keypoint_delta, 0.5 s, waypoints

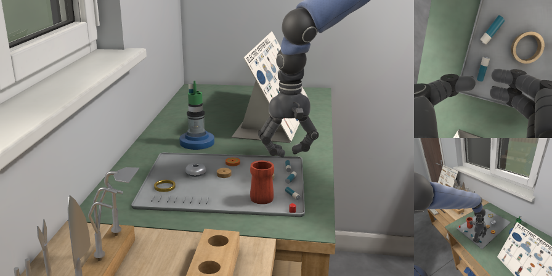R 206 600 1365, -1 100 0, -99 -1 -12, 23, tips 0 -23 158, 15 22 160, -15 22 160. Base. Camera 647, -1 37 93, 100 3 0

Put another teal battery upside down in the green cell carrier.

R500507499496500498504501504t500503500i500500500m500499500 B500500500
